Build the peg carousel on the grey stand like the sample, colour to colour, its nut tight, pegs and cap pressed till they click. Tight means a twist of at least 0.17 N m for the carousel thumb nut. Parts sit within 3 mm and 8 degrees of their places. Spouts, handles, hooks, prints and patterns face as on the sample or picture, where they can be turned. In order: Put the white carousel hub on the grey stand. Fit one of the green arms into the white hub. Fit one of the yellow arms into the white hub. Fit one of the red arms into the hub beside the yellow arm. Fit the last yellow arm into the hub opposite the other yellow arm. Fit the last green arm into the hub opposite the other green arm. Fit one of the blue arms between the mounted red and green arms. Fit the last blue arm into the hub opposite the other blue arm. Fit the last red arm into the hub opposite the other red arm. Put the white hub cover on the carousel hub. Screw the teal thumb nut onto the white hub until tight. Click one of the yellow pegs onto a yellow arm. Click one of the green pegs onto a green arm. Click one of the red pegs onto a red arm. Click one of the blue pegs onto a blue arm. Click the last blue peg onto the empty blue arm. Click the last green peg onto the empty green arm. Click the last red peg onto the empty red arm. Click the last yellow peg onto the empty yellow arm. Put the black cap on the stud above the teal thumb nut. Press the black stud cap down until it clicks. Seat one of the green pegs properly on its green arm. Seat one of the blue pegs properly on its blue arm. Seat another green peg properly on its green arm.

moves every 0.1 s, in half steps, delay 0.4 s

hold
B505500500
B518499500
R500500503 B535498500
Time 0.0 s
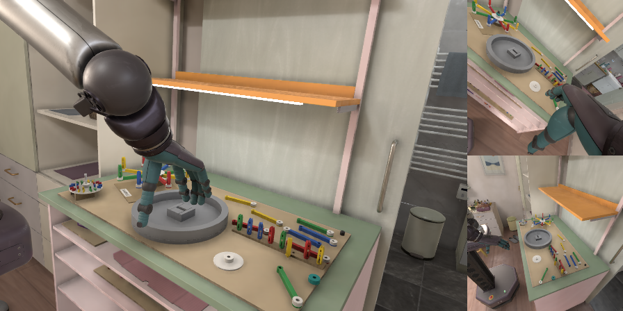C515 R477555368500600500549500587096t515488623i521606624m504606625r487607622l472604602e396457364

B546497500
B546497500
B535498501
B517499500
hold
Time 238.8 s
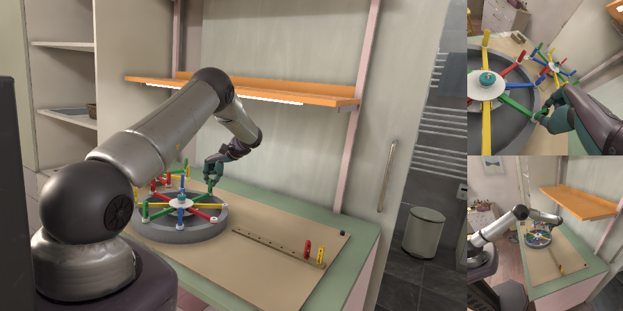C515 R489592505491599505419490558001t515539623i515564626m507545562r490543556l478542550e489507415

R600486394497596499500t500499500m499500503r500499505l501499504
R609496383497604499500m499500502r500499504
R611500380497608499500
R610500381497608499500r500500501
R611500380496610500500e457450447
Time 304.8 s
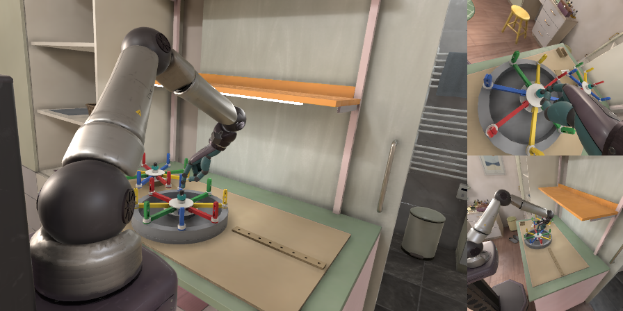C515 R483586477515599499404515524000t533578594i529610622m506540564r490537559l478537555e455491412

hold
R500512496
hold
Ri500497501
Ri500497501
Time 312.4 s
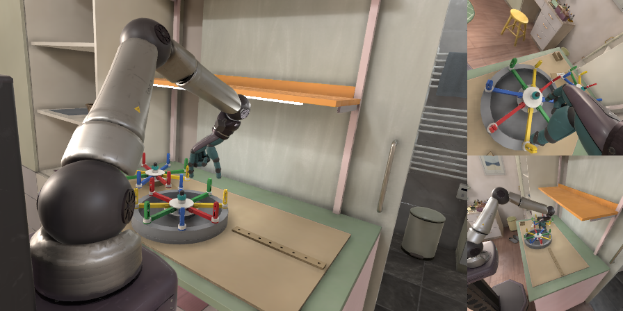C515 R484576476513599500404513524049t515503626i515591627m506544572r490540564l478539557e455487409

R495498493t500510500i500489500
R487498486499504503500i500488500
R465498469501510506500t500510500i500489500
R440498452502516510500t500509500i500489500
R413498429503524512500t500509500i500489500
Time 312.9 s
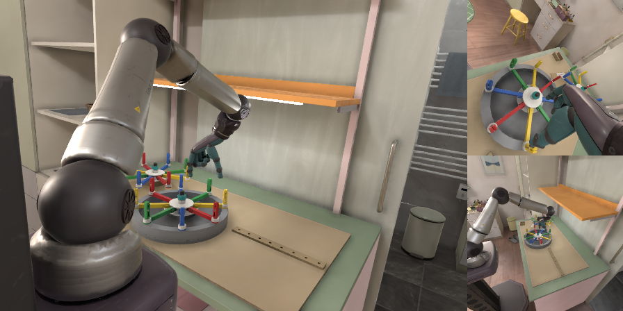C515 R484576476513599500404513524056t515498625i515595626m506543574r490540566l478539559e455487409

R393500413504528514500t500509500i500489500
R382506403505532515500t500508500i500494500
R381518401505532517500t500508500i500494500
R391536410505528515500t500499499i500497499
R408550422504524514500t500504499i500492499m500500499r500500499l500500499
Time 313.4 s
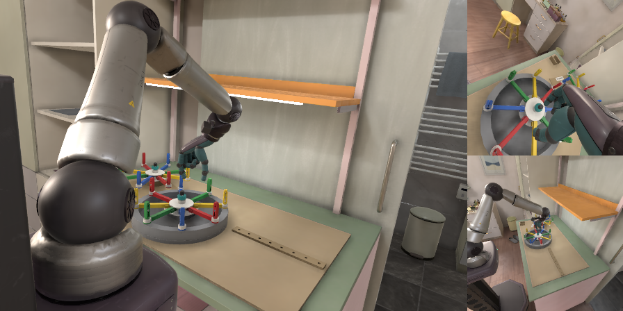C515 R473576468508600499406507533032t515513625i515577626m506543574r490540566l479539559e451481404

R435546445502516510500t500505500i500498500m500500501r499500500l500500501
R461534465502510506500t500505500i500497500m500501500l501500500
R484516483t501508499i501494499m500500498r500500498l500500499
R494506492t500502500i500498500m500501500r501500500l501500500
R498500496500502500500i500502500m500500501
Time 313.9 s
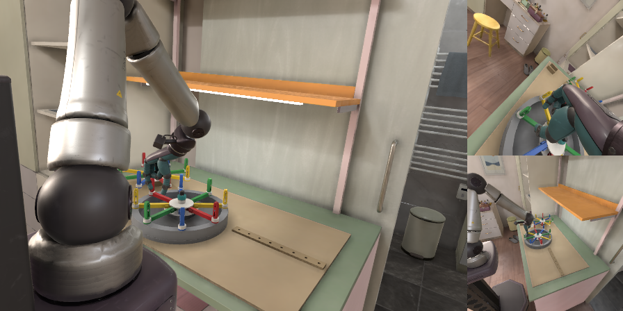C515 R450582451497600502415496552020t515520624i515568625m506543574r490540566l479539559e444469387

Ri499504501r500500501l500500501
R501498497
hold
hold
hold
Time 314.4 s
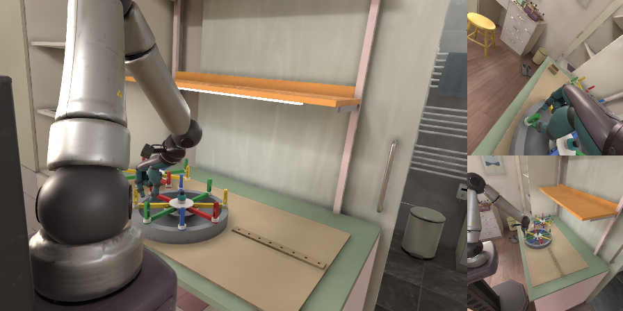C515 R446585448496600503417495555014t515526624i516566625m506544574r491540566l479539559e443468386

R499516498t500506500i500494500
R499530498
R499540498t500506500i500494500
R501536497t500505500i501493500
R501524497t500505500i501494500
R501514497t500505500i501493500
Rt499505500i500494500
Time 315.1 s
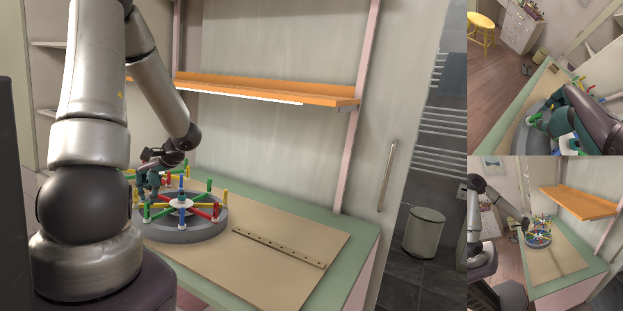C515 R446588448496600503417495555008t515530625i515563626m506544574r490540566l478539560e443469387

Rt500506498i501492497m500500499
Rt501512495i502486494m500500497r500500497l501500497
Rt502517493i504481491
Ri503483493m500500497r500500497
Rt502517494i503482493m500500497r500500497l501500497
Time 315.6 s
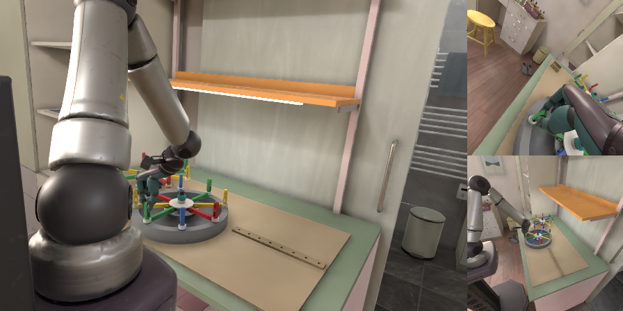C515 R446592448496600503417495555001t515535625i516558627m506544574r490540566l478539560e443472391

R499500498t501517494m500500497r500500497
R496500500m500500497
Rm500500497r500500497l500500498
R496500500
Rm500500497r500501497l500501498
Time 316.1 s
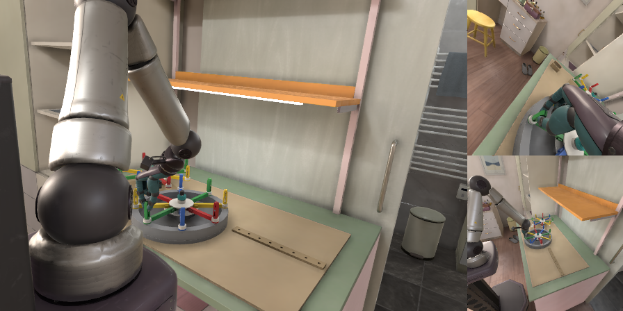C515 R446592448496600503417495555000t516536624i517556626m506544570r490540562l479539556e443472391

hold
Rt502517494m500500497l500501499
hold
Rm500501498r499501499l500501499
hold
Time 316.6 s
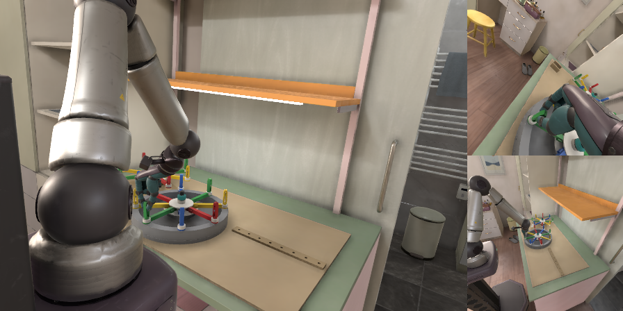C515 R446592448496600503417495555000t516536624i518556626m506544566r490540558l479540553e443472391

hold
Rt501509498i500491497
R501492497t499500500i500499500m500499501r501499500l500499500
R501470497t500498500i500502500
R503442497t500496500i500504500
R508408492500502500500t500490499i499512499m500500503r500499502l500500502
R521390484500504500500t500478500i499524499m500500506r499501505l500500503
R553398471500510500500t499469500i498531499m500500506r499501505l500499503
R587420454499516498500t500466500i499531500m500500506r500499504l501499505
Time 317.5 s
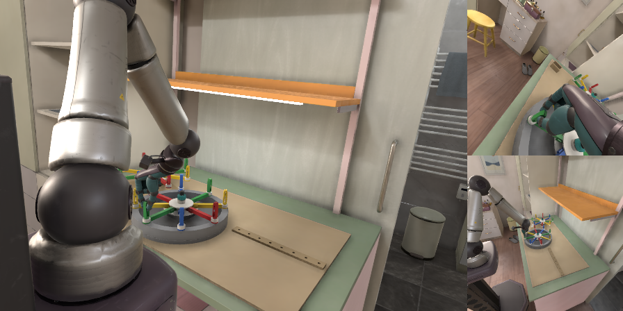C515 R446591448496600503417495555002t516534625i518558626m506544563r491541557l478541551e443471391

R621454437497522499500t500477499i499520500m500500505r500498503
R640478426497524497500t500488499i499512499r500499503l501500504
R652494419497526497500m500500502
R655500420497526497500
R656500417497528497500r500501501
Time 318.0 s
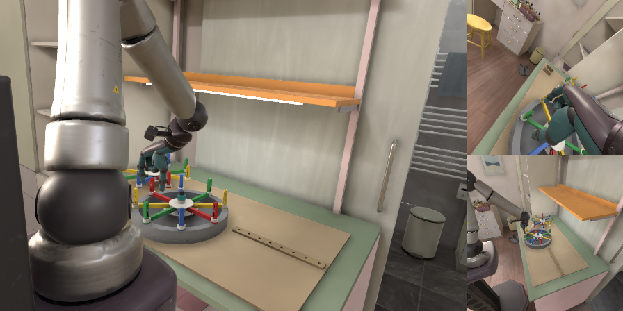C515 R452573445496600504419495559049t515503625i516591626m506544570r490541562l478539555e446463374

R655500420497528497500r500501501e533510531
R644500425497526497500
R626500433497522497500r500500501
R590500450497516499500
R556500469
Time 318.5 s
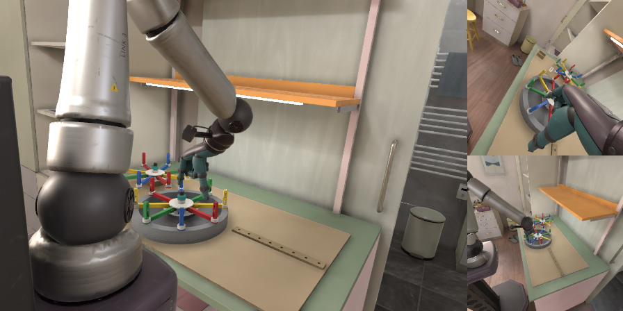C515 R483570429498600502432497573067t515491624i515602625m506544574r490540565l479539559e454461371

R526500484
R510500493499502498500
hold
hold
hold
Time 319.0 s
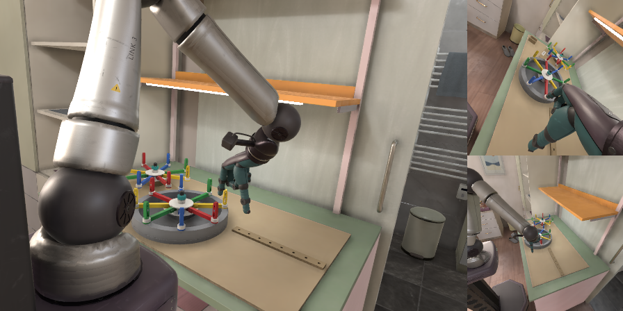C515 R507570417499600501443499582067t515491624i515602625m506544574r490540566l479539559e461463377

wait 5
R498498496
hold
hold
hold
R494500502500502500500t500507500i500495500
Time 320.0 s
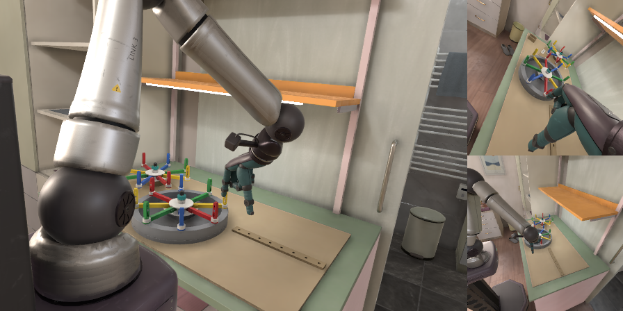C515 R508570416500600500444500583067t515491624i515602625m506544574r490540566l479539559e461464378

R486500508501504502500t500513500i500489500
R466498523503512501500t500512500i500490500
R442500538503520501500t500511500
R415506556503528501500t500513500i500492499
R394516572505534502500t500513500i500489500
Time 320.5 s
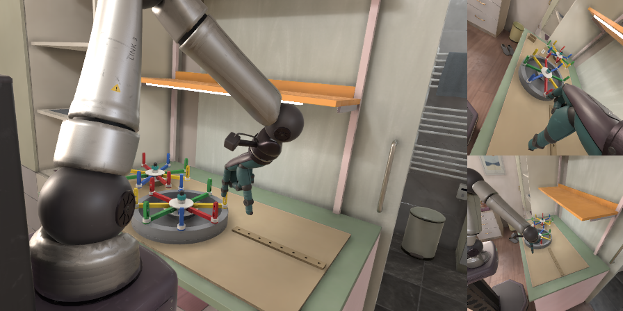C515 R508570417500600500444500583061t515495625i515598626m506544574r490540566l479539559e461464377

R383536581505538502500t500511500i500488500
R381554582505540502500t500510500i500488500
R392566573505538502500t500509500i500488500
R408566559504532500500t500499500i500498500
R437552540503522501500t500505499i500492499m500500499r500500499l500500499
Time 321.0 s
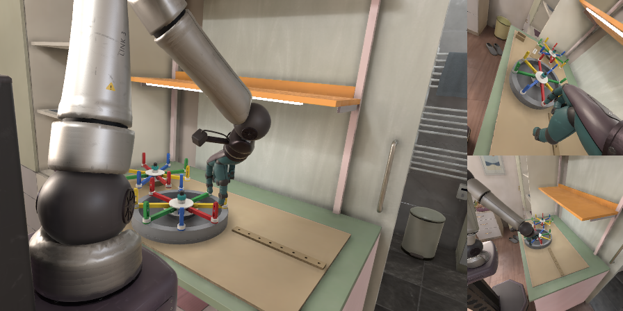C515 R493572427499600502459498591033t515515624i515582626m506544574r490540566l479539559e455461371

R464534522502514499500t500500499i500497500m500500501r500501500l500499500
R484516509t500508498i500490498m500500499r500500499l500500499
Rt500502500i499500500m500500501r500500501l500500501
Rt500503500i500496499r500500499
Rt500499501i500503501r500500501
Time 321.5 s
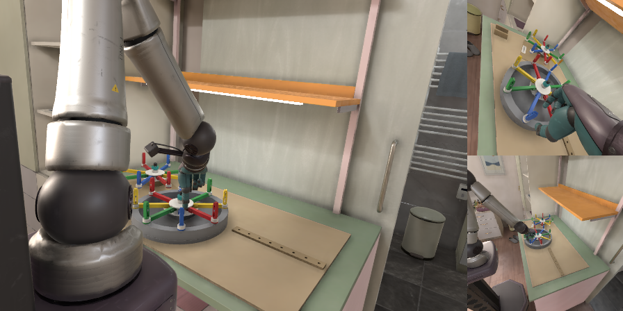C515 R473584441499600505481495598019t515522624i515570625m506544573r490540566l479539559e448462374

Rt500503500i501496500m500500499r500500499l500500499
Rt500499501i500503501m500500501r500500501l501500500
hold
Rm500500501l500500501
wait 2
R503514497t500506500i500494500e492512523
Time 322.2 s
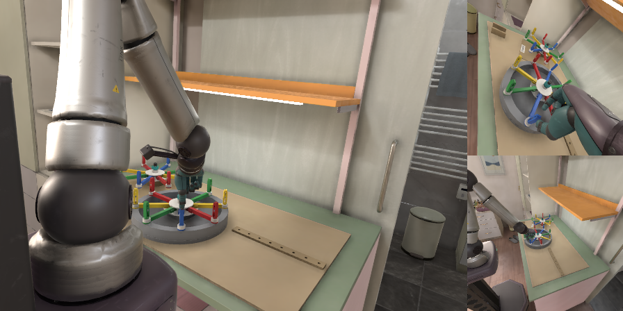C515 R472585442499600505482495598013t515527624i516566625m506543574r490540566l479539559e447463376

R503530497500498500500
R503538497t500506500i500494500
R503536497t500505500i501494500
R503524497t500505500i501494500
R501516497t500505500i501494500
Rt500501499i500498499
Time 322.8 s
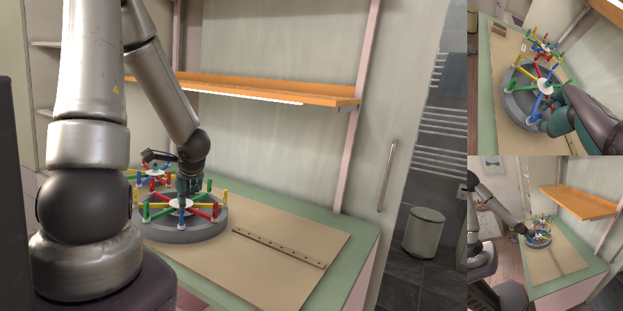C515 R472588442499600505482495598008t515530625i515563626m506544575r490540566l478539560e446464379

Rt500507497i501492497m500500499r500500499l501500499
Rt501513495i502486494m500500497r500500497l501500497
Rt502518494i503482493
Rm500500497r500500497
Ri503484494m500500497r500500497l501500497
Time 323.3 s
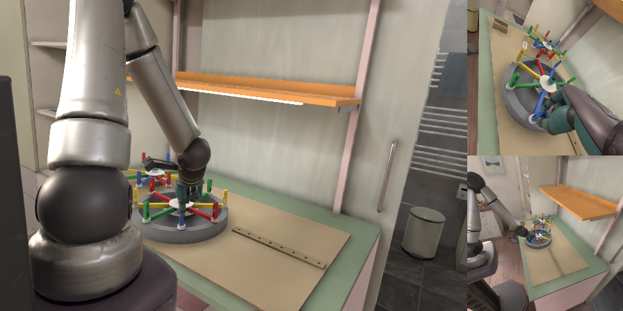C515 R472592442499600505482495598003t515534625i516559626m506544575r490540566l478539560e445468385

R499500498m500500497r500500497
R499500503m500500497r500500497
Rm500500497r500500497l500500498
R499500503
Rm500500497r500501497l500500498
hold
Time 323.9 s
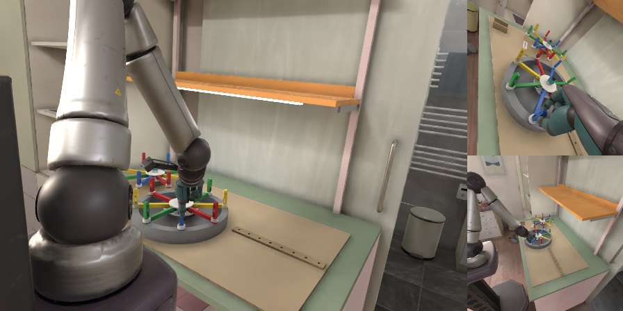C515 R472593442499600505482495598000t516535624i517558625m506544569r490540561l480539555e445468385

Rm500500497l500501498
hold
Rm500501498r499501499
hold
Rr499501499l500501499
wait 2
Rr500502499
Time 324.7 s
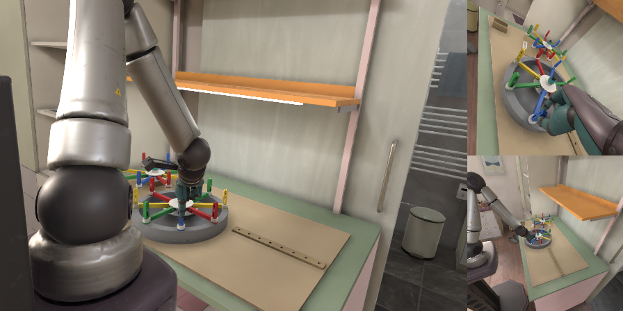C515 R472592443499600505482495598001t516535624i518557625m507545563r490541557l479540551e445468385

R502500499
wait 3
R502500499
hold
hold
R502500499
hold
hold
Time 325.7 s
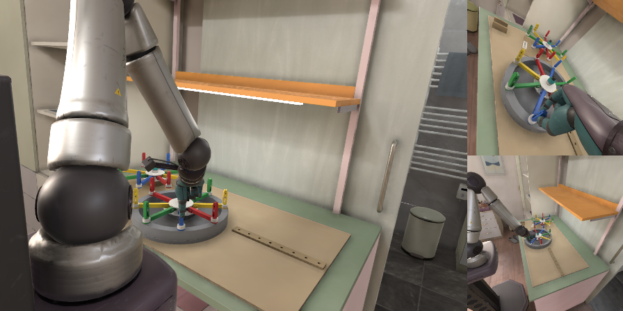C515 R472592443499600505482495598001t516535624i518557625m507545563r490543555l478541550e445468385

R502500499t503517494
hold
hold
R502500499
R504500500
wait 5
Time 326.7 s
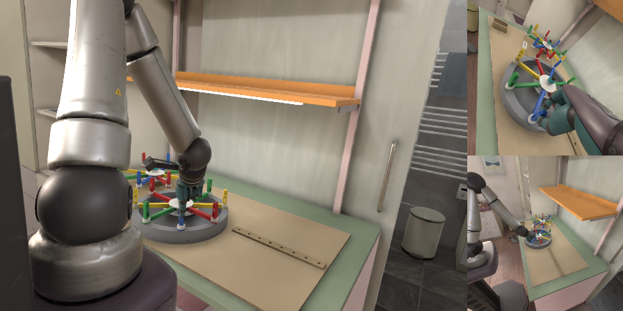C515 R473592443499600505482495598001t517535624i518557625m507545563r490543555l478541550e445468385

R502498499t501508497i500492497
R502492499t500501500i500499500
R502468499t500498500i500502500
R503440497t500496500i500504500
R509406490t500490500i500511500m500499503r500499502l500499501
R519388479500496500500t499477500i499523500m500500506r500496504l500499503
R546398454498492501500t499469500i498531500m500500506r500499505l501498506
R574424429497488499500t499470501i498530500m500500506r500499503l500500504
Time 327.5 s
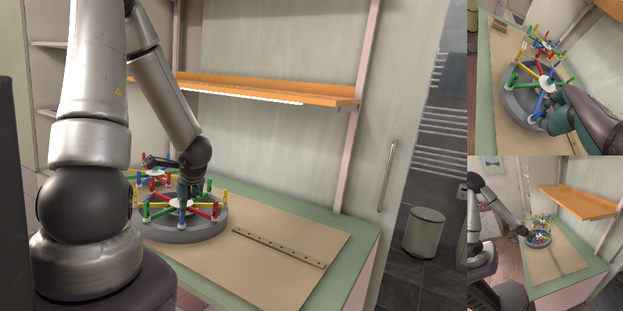C515 R473590443499600505481495598004t516533624i518559626m507545563r490543555l478541550e445467384

R601458402495484498500t500480499i499520499m500499505r500500506l500499503
R614482385493482499500t500489499i500511499m500499504l500500502
R614496385493482499500i500503499m500500503r500499505e518506523
R601500395494484501500r500500502l501500502
R574500424496486500500
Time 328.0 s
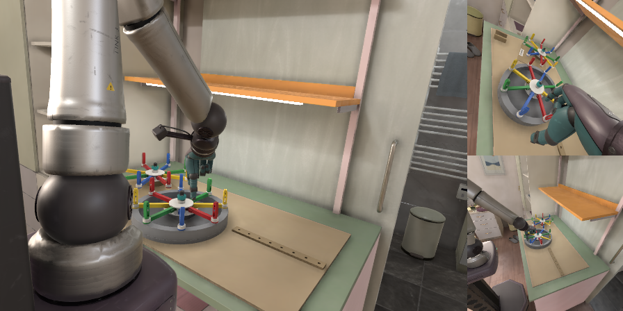C515 R481571435499600505477495597057t515498625i515596626m507544570r490541560l478540555e451458362

R547500451l500500502
R522500475
Rl500500501
R503500497
hold
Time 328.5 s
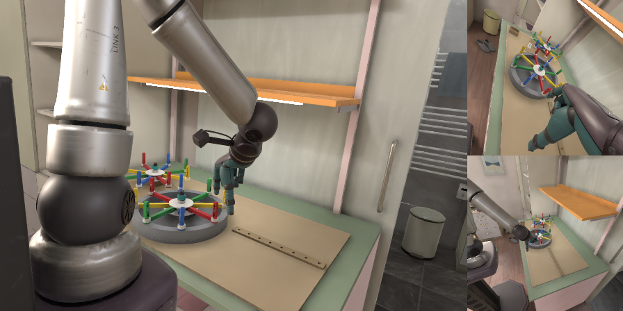C515 R501570415499600501466499594066t515492624i515602625m507544574r490540566l479539558e455459363

hold
hold
hold
R498500505500498500500t500513500i500486500
R497500519500496500500
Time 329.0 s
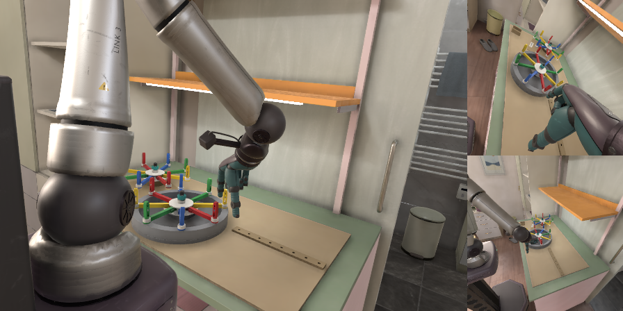C515 R503570413499600500465499594067t515491624i515602625m507544574r490540566l478539559e456459365

R492498552500490500500t500511500i500488500
R485498587502484499500t500510500i500488500
R477498623503476501500t500513500i500487500
R472500647503470501500t500513500i500488500
R470500661503468501500t500510500i500488500
R468500667503468501500t500509500i500495500
R468498667505468502500t500508500i500495500
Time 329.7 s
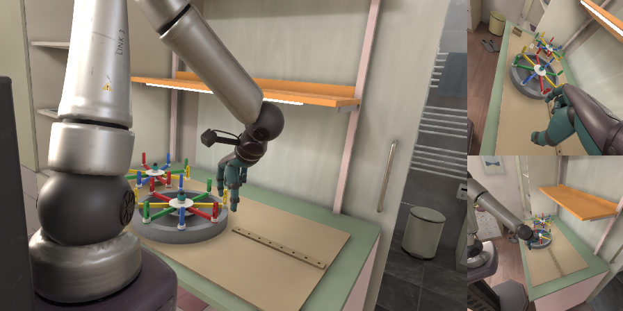C515 R502570420500600500461500592044t515505625i515586625m507544574r490540566l478539559e456461370

R469498666505468502500t500501499i500496499
R470500663505468502500t501506498i501489498m500500498r500500498l501500499
R470508663503468503500t500502499i500498499m499500500r500500501l501500500
R469526666503468503500t500509499i500494499m500500498r500500499l501500499
R470546663503468503500t499499501i499503501m500500501r500500501l500500501
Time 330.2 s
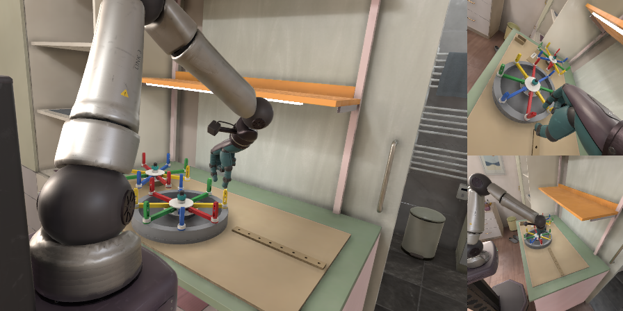C515 R496570453499600501442499581020t515522625i515571625m507544574r490540566l478539559e456470390

R474566651503470503500t500504499i500495499m500500499r500500499l500500499
R478574630503474503500t499497501i499505501m500500502r500500501l500500501
R485562591504482500500t500498501m500500501
R491540554504490500500
R497518523
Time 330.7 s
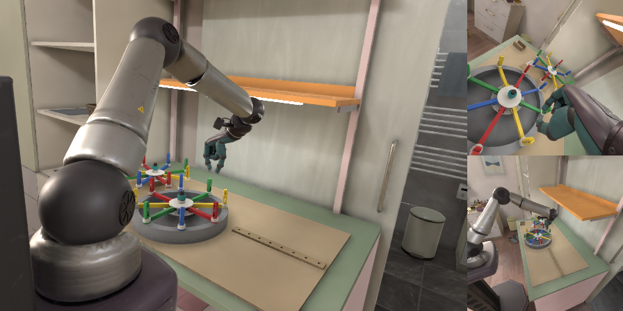C515 R489573488497600502424496565010t515529623i516563624m506544573r490540565l479539559e461489411

R501506506503498501500
hold
hold
hold
hold
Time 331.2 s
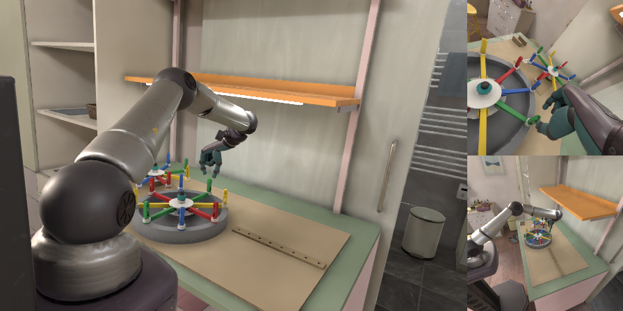C515 R486585507495600503417495555015t515525625i515568625m506544574r490540566l479539560e468509422

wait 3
R503496497
hold
hold
R503512497499502498500t500506500i500496500
R505528496
R502538495t500506500i500496500
R502536495500502500500t500505500i500495500
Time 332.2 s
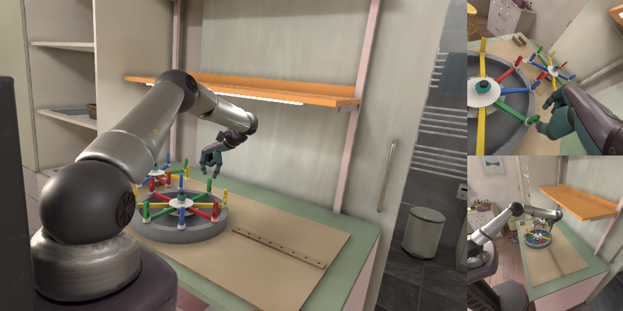C515 R486585507495600503416494554015t515525625i515568625m506544574r490540566l479539560e469510422

R501524497t500505500
R501514497t500505500i501495500
Rt500505500i501495500
Rt500505500i501495500
Rt500504499i500497499
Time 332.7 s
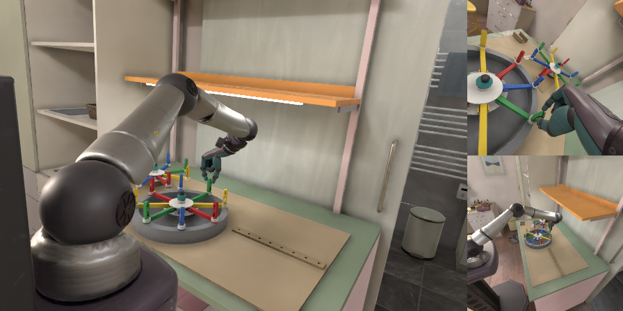C515 R487591507496600503417495556005t515533625i515562625m506544574r490540566l479539560e469512423

Rt501510496i501491496m500500498r500500498l500500498
Rt502516493i503485493m500500497r500500497
Rt502517493i503484493l501500497
Ri503484494m500500497r500500497
Rm500500497r500500497l501501497
Rm500500497
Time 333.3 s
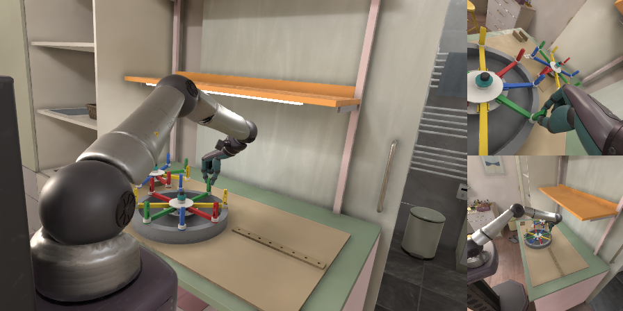C515 R487592507496600503417495556000t515537625i516559625m506544574r490540566l479539559e469513424

R502498495m500500497r500500497l500500498
R504498494m500500497r500500497l500500498
hold
Rm500500497r500501497l500501498
hold
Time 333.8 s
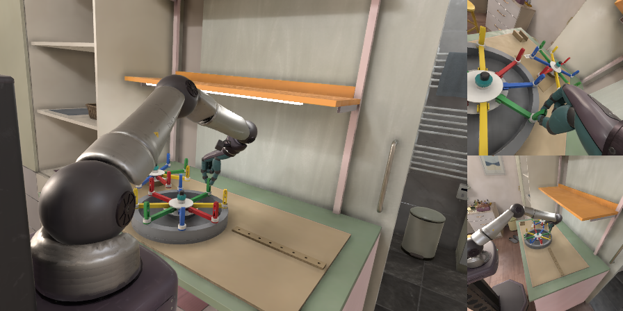C515 R487592507496600503417495556000t516538624i517559625m507544569r490540561l479540555e469513424

hold
Rm500501498r499501499l500501499
hold
hold
R503498497r500502499
R504498498
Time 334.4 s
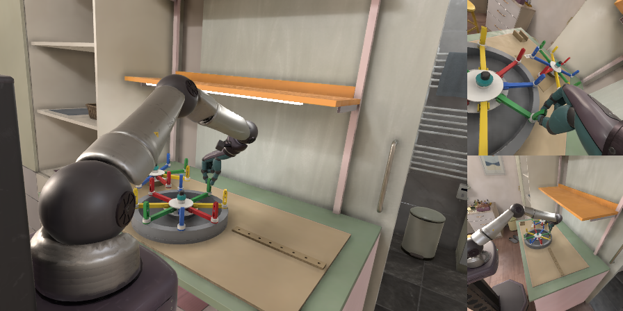C515 R487592507496600503417495556000t516538624i517559625m507545564r490541557l478541552e469512423

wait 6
R503498497
hold
hold
hold
Rt501511496i501487496
R501492497t500504499i500496499
R501472497t500499500i500501500
R501444497t500497500i500503500
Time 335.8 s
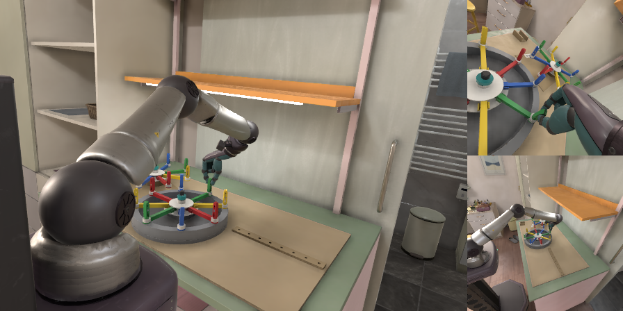C515 R488592507496600503417495556000t516538624i517559625m507545563r490543556l478542551e469513424

R502410490t500495500i500505500
R504390479500502500500t500481500i500518500m500498503r500498503l501498502
R509398446500510500500t499471500i499528500m500499504l500499503
R514416411499516498500t499463500i499535500m500499509r500498507l501498506
R519448374499524498500t499472500i499523500m500499507r500500504l500499505
R524472348497528499500t500482499i500514498m500500506r500499503l500500503
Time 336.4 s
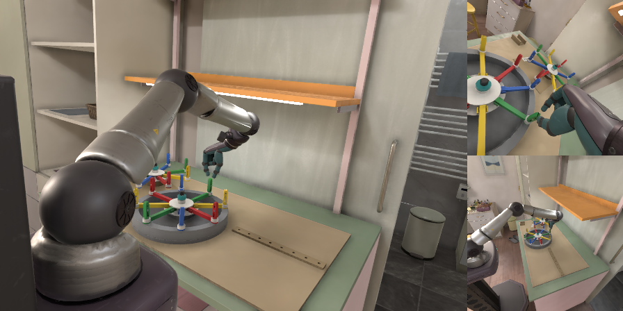C515 R488583506496600503417495556006t516534624i516563625m507545563r490543556l478542551e469509422

R526492334497530499500i500504499r500500502l500500502
R528498329497532499500m500501502r500500502
R529502326497532499500r500500502
R527502327496532500500r500500502l501500501
R527502327496532500500
